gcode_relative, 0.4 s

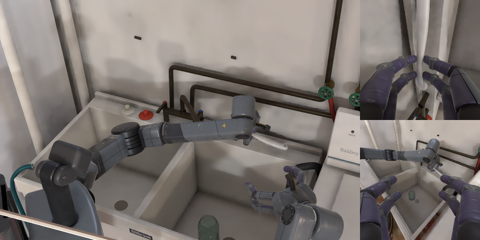R 635 -12 602, -2 93 -37, 100 5 8, 102, tips 22 -64 176, 22 58 176, -22 58 176, -22 -58 176. L 774 453 383, 27 46 -85, -67 -54 -51, 11, tips 22 15 176, 22 -16 176, -22 -16 176, -22 15 175. Camera 119 -934 1699, 21 75 -63, 95 -32 -6

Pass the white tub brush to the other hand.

T1 G91 G1 X16.4 Y23.5 Z-16.1 A1.7 B13.5 C-8.2 S71.7
T1 M100 (thumb) 0.0 12.1 0.1
T1 M100 (index) 0.0 -15.0 0.0
T1 M100 (middle) 0.0 -15.0 0.0
T1 M100 (ring) 0.0 15.1 0.0
T2 G91 G1 X-18.8 Y-19.0 Z26.3 A-2.4 B-2.0 C-3.0 S0.0
